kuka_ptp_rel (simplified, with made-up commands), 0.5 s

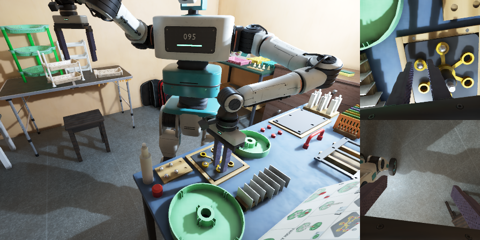R joints 113 -5 67 122 57 97 56, 183 -487 341, 0 0 -100, 0 -100 0, 128. L joints 76 42 -96 108 -105 79 22, 415 166 39, 0 0 -100, -73 -69 0, 28. Torso joints 395. Base. Camera 927 127 517, -85 -18 -50, -21 98 0

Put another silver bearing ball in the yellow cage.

L: PTP_REL {A1 0.68, A2 -15.52, A3 2.11, A4 -10.33, A5 1.63, A6 3.11, A7 4.55}
